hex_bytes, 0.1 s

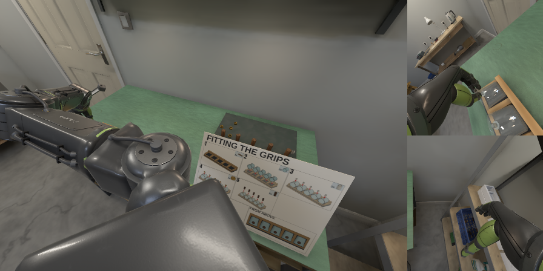R 521 110 -58, 0 100 0, 91 0 41, 96, tips 15 -12 123, 21 106 124, 4 106 125, -13 107 122, -28 104 102. L -562 486 563, -5 100 3, 89 5 -45, 4, tips 15 -36 124, 23 -55 125, 6 -55 125, -10 -43 56, -22 -42 51. Base. Head 66 46. Camera 615, 0 72 69, 100 0 0

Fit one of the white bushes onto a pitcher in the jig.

80080080080080080000080080080080080080080080080080080080080080080080080181A800800800FFF800800800800800800800800800800800800800800800800800800800800
